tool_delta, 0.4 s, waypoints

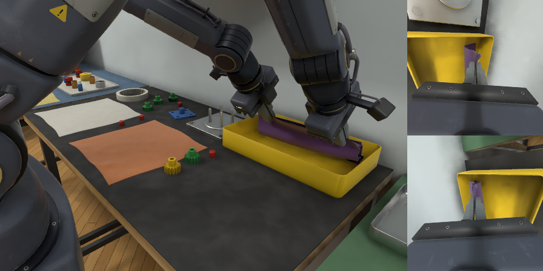R 277 250 537, 47 77 43, -58 64 -51, 3. L 157 251 672, 47 77 42, 58 -63 51, 3. Base. Camera 1144, 0 41 91, 100 1 0

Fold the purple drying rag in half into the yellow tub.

R500522503495500500498 L500478502505500500501
